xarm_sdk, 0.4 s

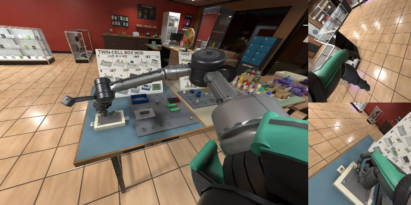R 559 -132 35, 6 0 -100, 99 -11 6, 0, tips 12 37 106, 25 53 108, 7 44 73, -10 41 65, -22 40 59. L 477 360 298, 0 0 -100, -85 -53 0, 96, tips 15 12 123, 21 -106 124, 4 -106 125, -13 -107 122, -28 -104 102. Base. Head -40 30. Camera 130 -58 398, 59 -56 -59, -64 -76 9
right.set_servo_cartesian([559.2, -131.7, 35.3, 176.8, -0.1, 83.8])
right.set_gripper_position(0)
right.move_thumb(11.5, 36.7, 106.4)
right.move_index(24.9, 53.3, 107.8)
right.move_middle(6.6, 44.1, 72.7)
right.move_ring(-9.7, 40.8, 65.1)
right.move_little(-21.7, 40.3, 58.8)
left.set_servo_cartesian([476.9, 359.6, 297.7, -179.9, -0.1, -58.0])
left.set_gripper_position(850)
left.move_thumb(15.1, 12.0, 123.1)
left.move_index(21.1, -105.7, 124.2)
left.move_middle(4.0, -106.2, 125.3)
left.move_ring(-12.5, -106.9, 121.5)
left.move_little(-28.1, -104.4, 102.2)
base.move(0.0, 0.0, 0.0)
head.move(-40.3, 29.9)

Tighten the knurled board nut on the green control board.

right.set_servo_cartesian([559.3, -132.0, 34.3, 176.9, -0.1, 83.8])
right.move_thumb(17.8, 39.4, 104.9)
right.move_index(20.6, 50.0, 105.3)
right.move_middle(6.6, 44.1, 72.8)
right.move_ring(-9.8, 40.8, 64.4)
right.move_little(-21.5, 40.3, 58.8)
left.set_servo_cartesian([477.3, 359.6, 297.5, -179.9, -0.1, -58.0])
